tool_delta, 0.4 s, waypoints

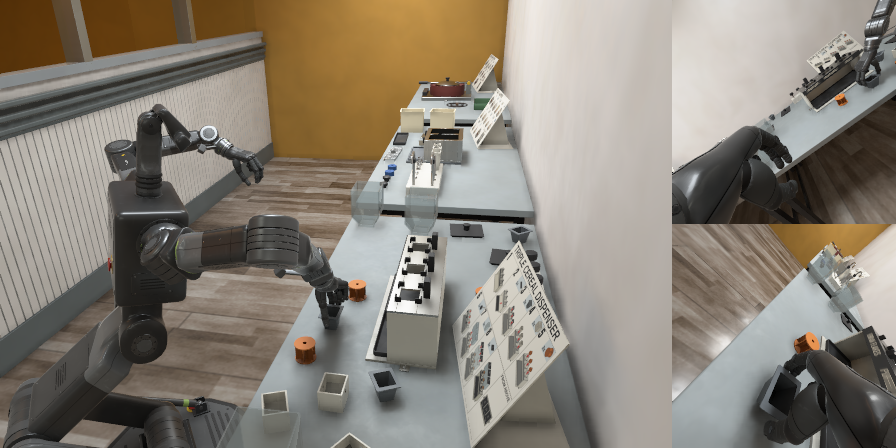R -46 787 1195, 10 99 -8, 27 5 96, 66, tips 15 6 125, 24 89 125, 6 87 125, -10 42 58, -22 41 53. L -323 580 1753, 32 94 -14, -90 34 27, 23, tips 15 -27 125, 23 -66 125, 6 -66 125, -10 -41 66, -22 -39 59. Base. Camera 831, -2 40 92, 100 4 0

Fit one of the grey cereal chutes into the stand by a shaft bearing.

R499500500499500500513t500494500i500505500m500508500r500499506l501499507 L500500500501500500501t500501500i500500500r500500499l500500500 B500500500
